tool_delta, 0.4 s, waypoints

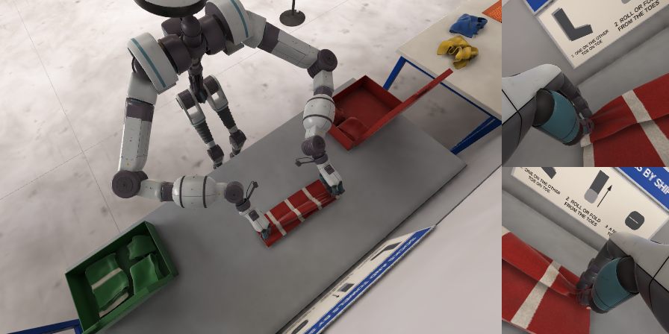R -11 1129 196, 22 93 -30, 54 -37 -75, 0, tips 20 45 153, 30 63 155, 5 63 154. L 313 1126 385, 23 93 -30, -55 38 75, 0, tips 24 -52 151, 28 -74 154, 6 -69 153. Base. Camera 1988, -6 90 42, 100 7 0

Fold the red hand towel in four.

R499506494512500501544t501474500i500530500m501531500 L498496492489499500544t497531503i501479501m500474501 B500500500
